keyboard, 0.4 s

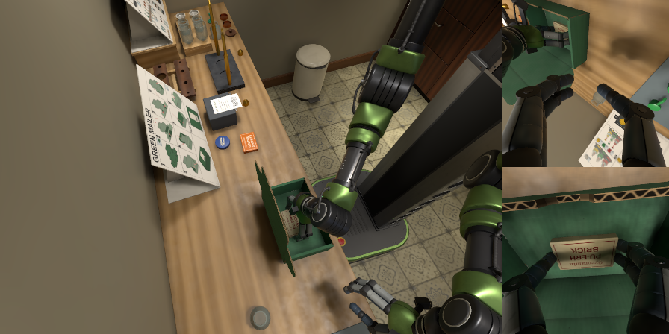R 111 817 234, -17 98 -5, 29 0 -96, 84, tips 0 -51 145, 12 50 147, -12 50 147. L 216 669 7, -57 70 44, 17 62 -76, 34, tips 0 26 145, 12 -25 146, -12 -25 147. Base. Camera 1619, -3 88 47, 100 4 0

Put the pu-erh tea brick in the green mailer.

R> r1 k1 q1 z5 thumb 0 -25 1 index 0 21 0 middle 0 18 1
